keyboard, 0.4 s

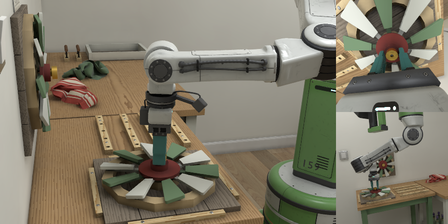R -10 403 837, -1 100 0, -3 0 -100, 39. Base. Camera 483, 1 33 94, 100 -2 0

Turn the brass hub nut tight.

> w1 q51
